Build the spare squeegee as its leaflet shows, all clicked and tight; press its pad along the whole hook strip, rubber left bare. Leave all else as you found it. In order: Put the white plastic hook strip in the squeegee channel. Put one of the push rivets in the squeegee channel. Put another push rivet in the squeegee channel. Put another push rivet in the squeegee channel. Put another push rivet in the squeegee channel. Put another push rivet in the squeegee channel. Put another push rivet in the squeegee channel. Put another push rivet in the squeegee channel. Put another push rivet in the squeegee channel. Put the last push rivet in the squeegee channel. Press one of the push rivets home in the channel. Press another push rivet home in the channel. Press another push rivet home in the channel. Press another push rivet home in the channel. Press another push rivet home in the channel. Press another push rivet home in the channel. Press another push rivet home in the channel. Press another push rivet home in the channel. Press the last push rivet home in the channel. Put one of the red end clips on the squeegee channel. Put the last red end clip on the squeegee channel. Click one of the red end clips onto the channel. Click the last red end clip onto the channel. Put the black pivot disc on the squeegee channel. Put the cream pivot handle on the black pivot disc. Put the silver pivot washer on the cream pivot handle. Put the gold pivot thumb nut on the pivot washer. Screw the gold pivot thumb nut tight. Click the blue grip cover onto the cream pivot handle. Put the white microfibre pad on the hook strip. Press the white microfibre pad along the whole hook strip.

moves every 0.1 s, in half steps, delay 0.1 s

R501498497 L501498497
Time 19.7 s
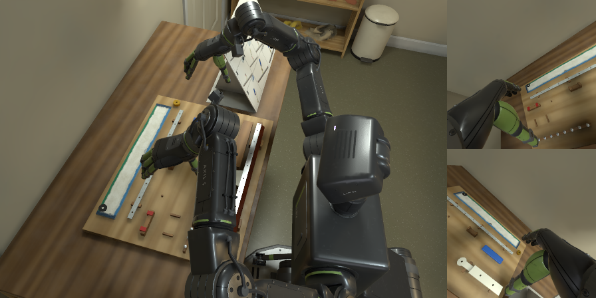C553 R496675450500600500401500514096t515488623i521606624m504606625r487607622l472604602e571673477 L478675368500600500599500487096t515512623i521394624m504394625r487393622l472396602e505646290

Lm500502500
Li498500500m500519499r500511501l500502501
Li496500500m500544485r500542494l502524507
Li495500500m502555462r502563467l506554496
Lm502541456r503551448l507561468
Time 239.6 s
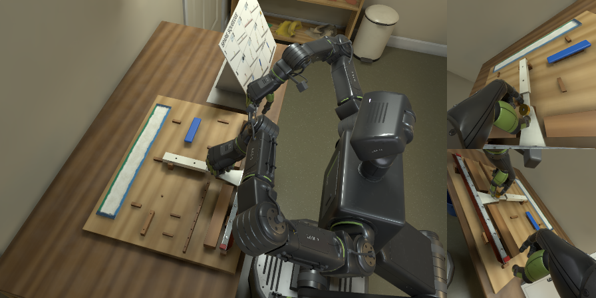C553 R538716454501600499405500470018t515524624i516570625m506543574r490540566l479539560e611694512 L507722400500600501599499517017t515476624i515430625m507457574r490460566l478461559e526662328

L504500498497426499500e513494569
L502500499499452498500
L501498497500478500500
L501498497
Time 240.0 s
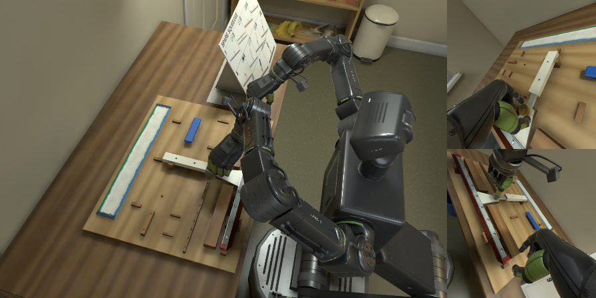C553 R538716455501600499405500470018t515524624i516570625m506543574r490540566l479539560e611694512 L507722400500600500574500567017t515476624i515430625m507457574r490459566l478461559e530660342

hold
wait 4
L502500499
hold
hold
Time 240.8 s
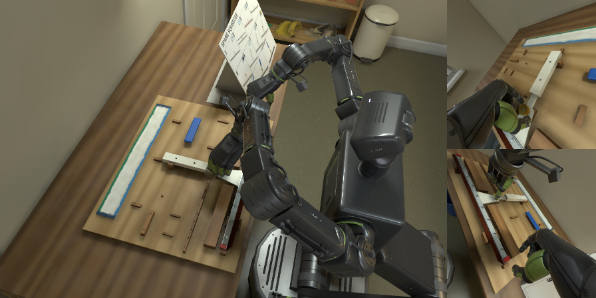C553 R538716454501600499405500470018t515524624i516570625m506543574r490540566l479539560e611694512 L507722400500600500573500569017t515476624i515430625m507457574r490459566l478461559e530660343

hold
Lt500495500i500505500
hold
Li500505500
Lt500501500i500505500
Lt500497499i500503499
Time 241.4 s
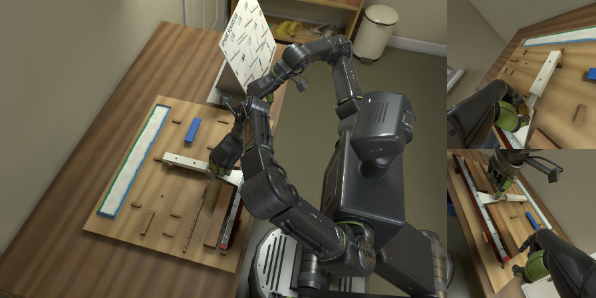C553 R538716454501600499405500470018t515524624i516570625m506543574r490540566l479539560e611694512 L507722400500600500573500569012t515473625i515435626m507457574r490459566l478461559e530660343

Lt501491498i501508498m500500498r500500498l501500499
L501498497t501485496i502512496m500500497r500500497l501500497
Lt501485496i502513496m500500497
L501498497500512500500t501485496i502514496m500500497r500500497l501500497
L499498498500532500500m500500497r500500497
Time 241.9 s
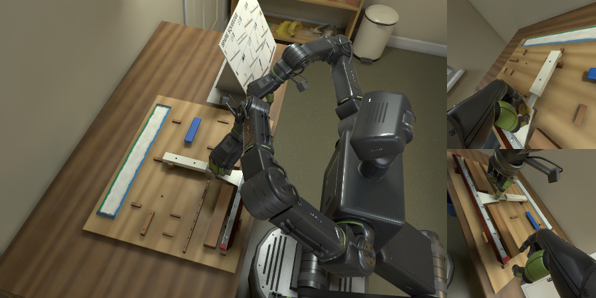C553 R538716455501600499405500470018t515524624i516570625m506543574r490540566l479539560e611694512 L507722400500600500575500566009t515471624i516436625m507457571r490460563l479461556e529660342

L499498498500558500500m500500497l500500498
L499498498500584500500m500500497r500500497l500500498e489504431
L499498498502598499500
L502498499503604501500t501486496m500500497r500499497l500499498
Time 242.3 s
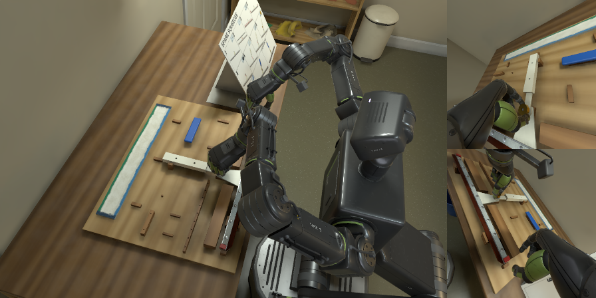C553 R538716454501600499405500470018t515524624i516570625m506543574r490540566l479539560e611694512 L507722400501600499597500525009t515471624i515437625m507457567r490460560l479460554e528661334

L502500499501604502500e479542404
L501500497500604500500
L501500497499602498500m500499498r500499499l500499499e481560419
L499500498502602499500
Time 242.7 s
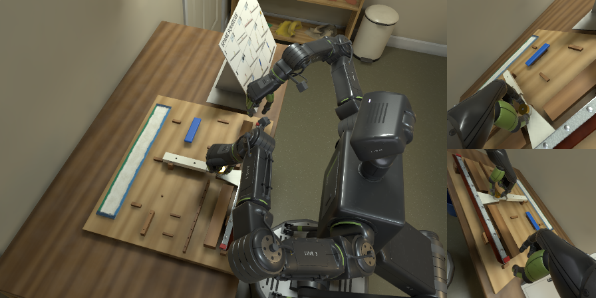C553 R538716454501600499405500470018t515524624i516570625m506543574r490540566l479539560e611694512 L507722400500600499587499450009t515471624i515436625m507457565r490459557l479459552e523669314

L499500498502600499500
L499498498502596499500m500499499r499499499l500499499
L500498500500596500500e465588500
L500500500499600498500
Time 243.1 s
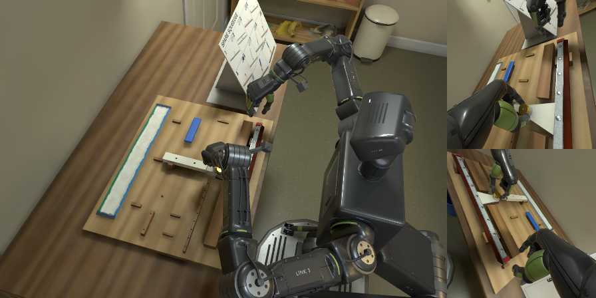C553 R538716454500600499405500470018t515524624i516570625m506543574r490540566l479539560e612694512 L507722400500600499532499405010t516471624i515436625m507455563r490458556l478458551e519683303

L501500497499604498500
L501498497499604498500
L502500499499598498500
L503500501501580497500t497486496
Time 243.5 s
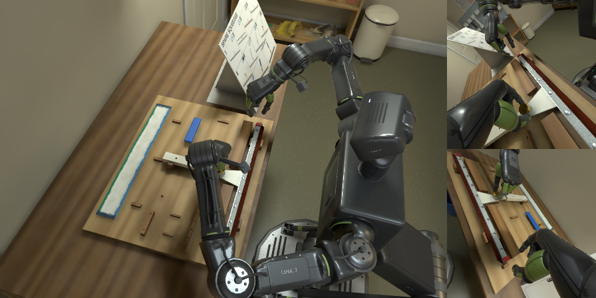C553 R538716454501600499405500470018t515524624i516570625m506543574r490540566l479539560e612694512 L507722400499600499451499413010t518471624i515436625m507455563r489458556l478458551e511699314

L504498498499558498500
L504498498499530498500
hold
Lt494486496
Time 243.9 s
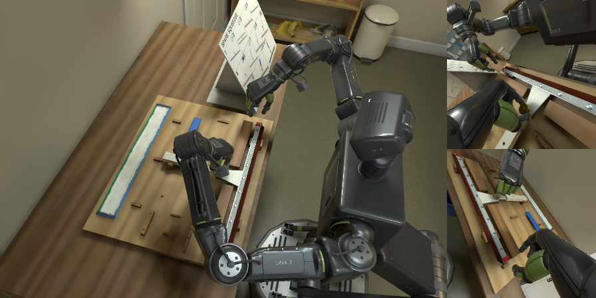C553 R538716454501600499405500470018t515524624i516570625m506543574r490540566l479539560e611694512 L507722400500600500430500429011t519471624i515436626m507455563r489458556l478458551e510701320

hold
Lt496491497i502510497
Lt500498500i501502500
Lt501502500i500498500
Lt501503500i500496500
Lt500504500i500496500
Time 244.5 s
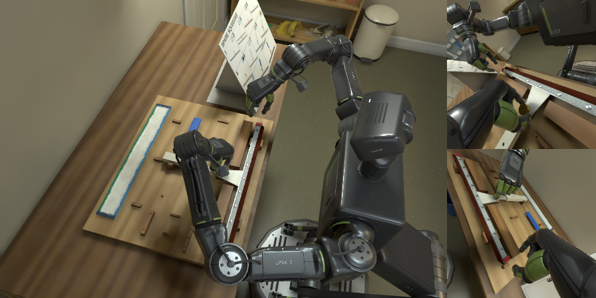C553 R538716454501600499405500470018t515524624i516570625m506543574r490540566l479539560e611694512 L507722400500600500430500429012t519472625i515435626m507455563r489458556l478458551e510701321

hold
Lt499501500i500498500m500501503r500501502l500501501
Lt498500500m500501506r501503503l501502505
L501498497500494500500t497500500r500501506l500501503
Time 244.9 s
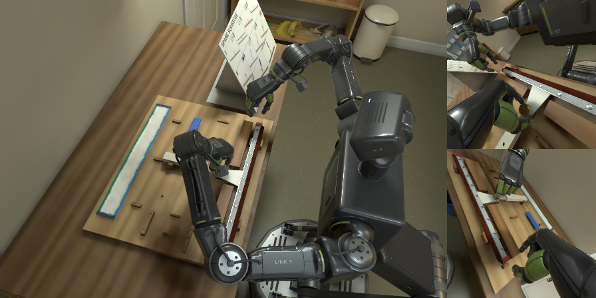C553 R538716454501600499405500470018t515524624i516570625m506543574r490540566l479539560e612694512 L507722401500600500430500429018t519476624i515431626m507455563r490458556l478458551e510701321

L501498497500472500500m499500506r500501504l501502505
L498498496501444502500t498500500m499500505l501501504e510488449
L498498496501414502500m500501504r500500502
L500496496503396501500m500500503r500500502
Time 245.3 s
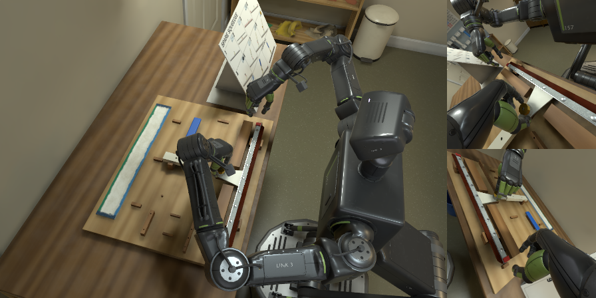C553 R538716455501600499405500470018t515524624i516570625m506543574r490540566l479539560e611694512 L507723401500600499446499416018t516476624i515430626m506456571r490460562l479461557e511700316

L503496497503394501500m500500502r500500502l500500502e529448439
L501498497502400499500r500500502
L502498499502404499500r500500502
L502498499502404499500e521438508
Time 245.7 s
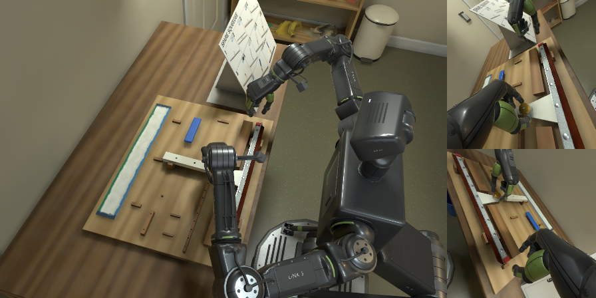C553 R538716454501600499405500470018t515524624i516570625m506543574r490540566l479539560e612694512 L507722400500600499519499402018t515476624i516430626m506456574r490460564l478461559e516690303

L502496499500400500500
L502498499500396500500
L502498499500390500500e514432575
L502498499499386498500
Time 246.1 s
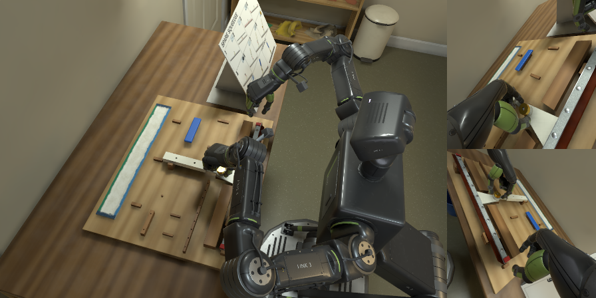C553 R538716454501600499405500470018t515524624i516570625m506543574r490540566l479539560e611694512 L507723400500600499580499440018t515476624i516430626m506456574r490460566l478461560e520677309

L502498499499394498500i499501500e525438596
L502498499500414500500
L501498497498442501500
L501498497499472498500
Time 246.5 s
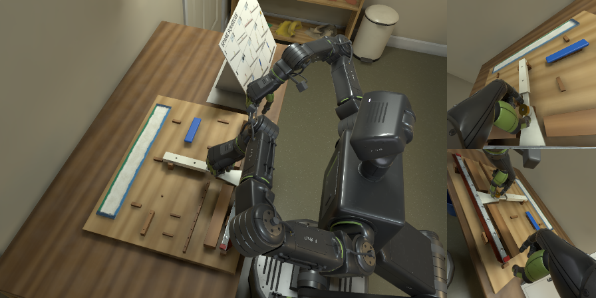C553 R538716455501600499405500470018t515524624i516570625m506543574r490540566l479539560e611694512 L507722400500600500599500517017t515476624i515430626m506456574r490460566l478461560e524665329

hold
hold
hold
L503498497t500495500i501507500
